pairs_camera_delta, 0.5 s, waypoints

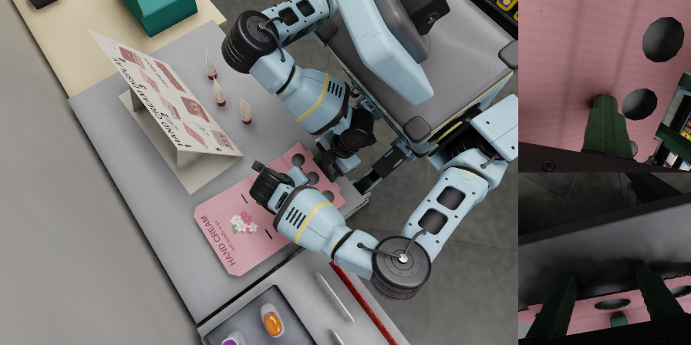R 186 -7 956, -20 46 87, 55 78 -28, 58. L 114 41 945, 44 4 90, 70 -63 -32, 0. Base. Camera 920, -3 -34 -94

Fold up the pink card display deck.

R: position x=-23 y=+2 z=-39 rotation rx=+1.1 ry=+1.5 rz=-0.7 | L: position x=+0 y=+2 z=+6 rotation rx=-0.2 ry=+0.0 rz=+0.0 grip=+1 | base forward=+0 left=+0 turn_left=+0.0
